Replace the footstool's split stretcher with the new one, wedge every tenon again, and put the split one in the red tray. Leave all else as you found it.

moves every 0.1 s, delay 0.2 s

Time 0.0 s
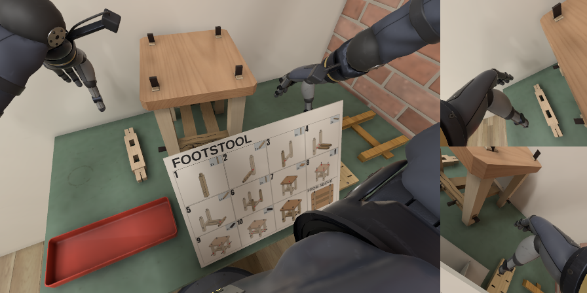C552 R553591363500600500448500585096t515488623i521606624m504606625r487607622l472604602e588482297 L427574354500600500553500415096t515512623i521394624m504394625r487393622l472396602e399557270 E468552

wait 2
Li501500500r500511501l500502501
Li502500500m501500500r500542494l502524507
Lm502500500r502564467l506554496
Li502500500r503552448l507562468
Lr502525453l504539454
hold
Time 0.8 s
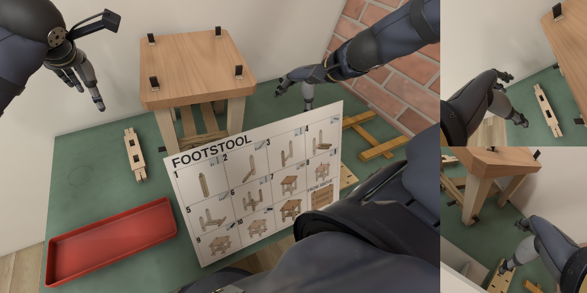C552 R553591363500600500448500585096t515488623i521606624m504606625r487607622l472604602e588482297 L427574354500600500553500415096t515512623i523395624m505394625r488436615l474421609e399557270 E468552

Lr500500493l500499484
Lt500499500i500501500m500501500r500499497l501500495
L500504501500504501500t500491501i500512501m500509500l501500497
L500511502501511504500t500489501i500515501m500512500
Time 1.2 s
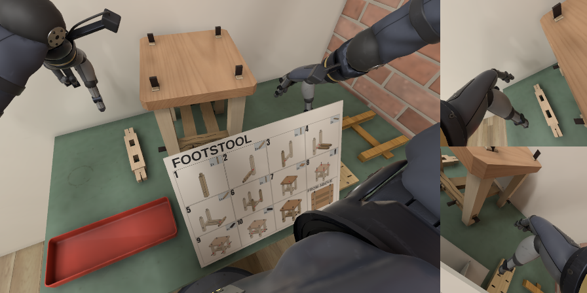C552 R553591363500600500448500585096t515488623i521606624m504606625r487607622l472604602e588482297 L427574354500600500553500415096t515512623i524395624m506394625r490460568l478461562e399557270 E468552

L500516503502516505500t500485501i500513500m500512500
L500517503502517505500t500487500i500512500m500512500l500500499
L500517503502517505500t500488500i500505500m500512500
L500517504502517506500t500493500i500506500m500505500
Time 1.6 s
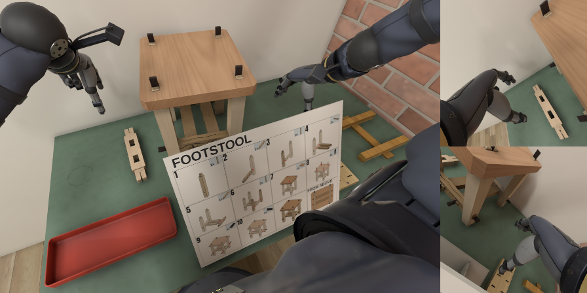C552 R553591363500600500448500585096t515488623i521606624m504606625r487607622l472604602e588482297 L427578355495600502540503409079t515501624i524409625m506405625r490460566l479461560e397559268 E468552

L500517504502517505500t500496500m500505500
L500517503502517505500t500496500m500501500
L500517503502517505500t500488499i500505500m500506499r500500498l501500498
L501517503502517505500t500497500i500502500m500502500r500501500l501500500
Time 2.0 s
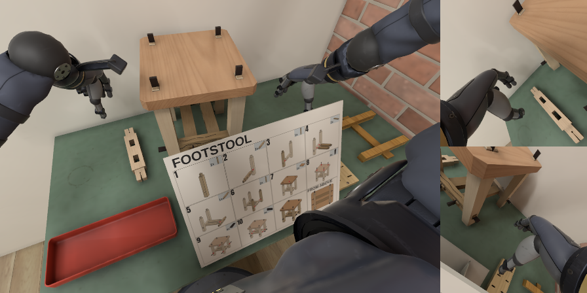C552 R553591363500600500448500585096t515488623i521606624m504606625r487607622l472604602e588482297 L427585357488599506516508402059t515490624i524417625m506415625r490460566l478461560e395564265 E468552

L500516503502517505500t500503500i500499500
L500517503502517505500r500500501l500500501
L500517503502517505500i500498500
L499517503501517506500
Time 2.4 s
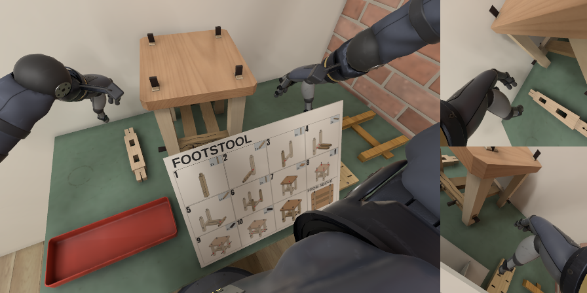C552 R553591363500600500448500585096t515488623i521606624m504606625r487607622l472604602e588482297 L427592358483598512489511401051t515485624i524419625m506418625r490460566l479461559e393568261 E468552

L499517503502517506500e496502495
L500516504502517505500
L500516503502517505500
L499517503502517505500
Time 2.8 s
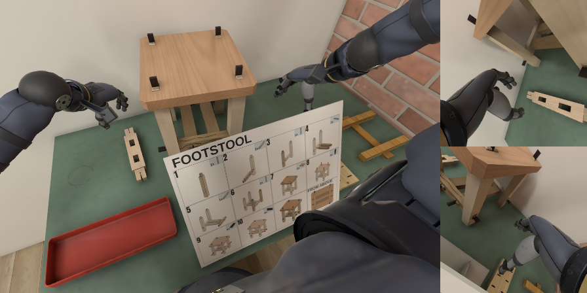C552 R553591363500600500447500585096t515488623i521606624m504606625r487607622l472604602e588482297 L427599360478596520464511407056t515489624i524418625m506418625r490460566l479461560e391570259 E468552

L499517503502517505500
L499517503501517505500
L500517503501517505500
L500517503502517505500
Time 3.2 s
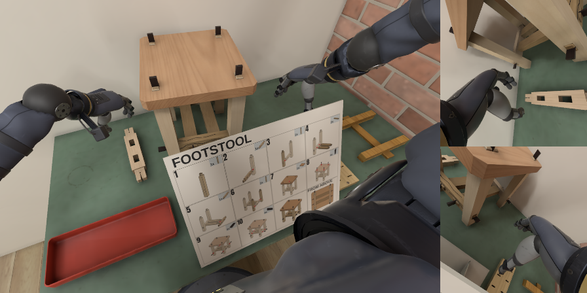C552 R553591363500600500448500585096t515488623i521606624m504606625r487607622l472604602e588482297 L426606362477593528441509420056t515489624i524418625m506418625r490460566l479461560e391571258 E468552

L499517503502517506500
L499517503502517506500
L500517503502518505500
L500517503502518505500
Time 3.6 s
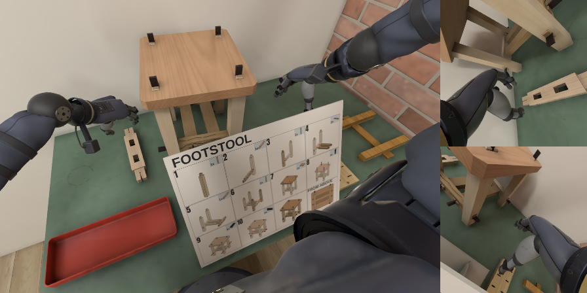C552 R553591363500600500448500585096t515488623i521606624m504606625r487607622l472604602e588482297 L426614364478591535422505437056t515489624i524418625m506418625r490460566l479461560e392573258 E468552

L499512502501513504500
L500505501
hold
hold
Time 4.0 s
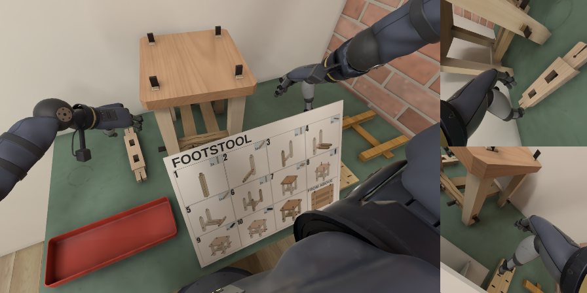C552 R553591363500600500448500585096t515488623i521606624m504606625r487607622l472604602e588482297 L426620365481588542410501457056t515489624i524418625m506418625r490460566l479461560e395576260 E468552

L500501500
L499510500
L499520500
L499525500
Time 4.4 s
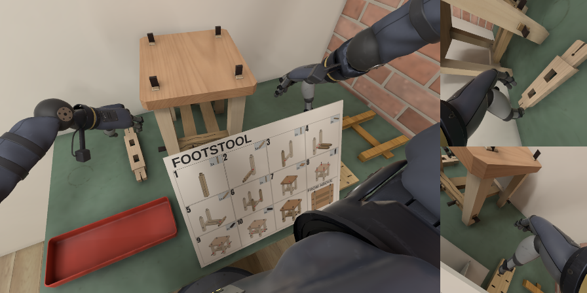C552 R553591363500600500448500585096t515488623i521606624m504606625r487607622l472604602e588482297 L426621365481588543409500458056t515489624i524418625m506418625r490460566l479461560e396576260 E468552

L499524501e505507500
L500520500
L500514500
L500508500
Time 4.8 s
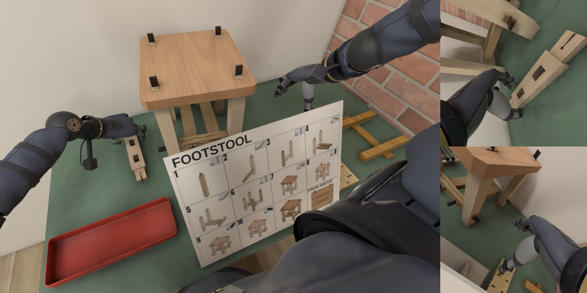C552 R553591363500600500448500585096t515488623i521606624m504606625r487607622l472604602e588482297 L426631366481588542409500458056t515489624i524418625m506418625r490460566l479461560e398580260 E468552

hold
hold
L500500499500500501500
hold
hold
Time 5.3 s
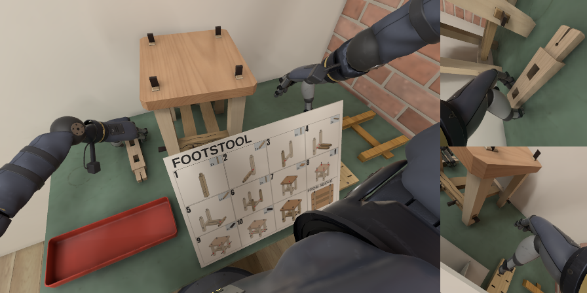C552 R553591363500600500448500585096t515488623i521606624m504606625r487607622l472604602e588482297 L426634366481588543409500458056t515489624i524418625m506418625r490460566l479461560e399582260 E468552

Lt500495500i500504500m500504500
Lt500494500i500505500m500505500
Li500505500
Lt500496500i500505500m501505500
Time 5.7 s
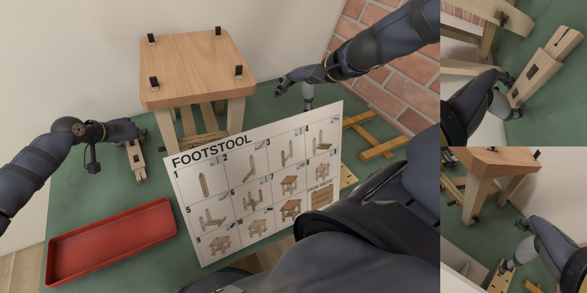C552 R553591363500600500448500585096t515488623i521606624m504606625r487607622l472604602e588482297 L426634365480588542409500458055t515488624i524418625m506419625r490460566l479461560e399582260 E468552

Lt500496500i500505500m501505500
Li500505500m500505500
Lt500496500i500505500m500505500
Lt500495499i500502499m500503499
